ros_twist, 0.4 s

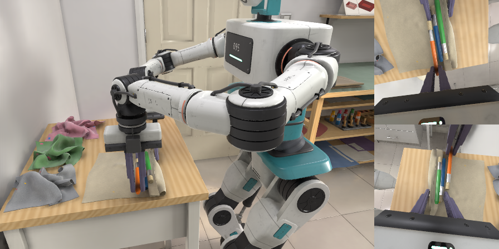R 434 40 820, -1 47 -88, 100 -4 -3, 47. L 471 200 835, 0 0 -100, -100 4 0, 13. Base. Camera 470 790 1270, -19 -89 -41, -98 21 0

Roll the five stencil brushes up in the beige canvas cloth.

right_twist: {linear: {x: 0.000, y: 0.000, z: 0.000}, angular: {x: 0.00, y: 0.00, z: 0.00}}
right_gripper: {position: 0.047}
left_twist: {linear: {x: -0.017, y: -0.002, z: 0.058}, angular: {x: 0.00, y: -0.07, z: 0.01}}
left_gripper: {position: 0.009}
cmd_vel: {linear: {x: 0.000, y: 0.000}, angular: {z: 0.000}}
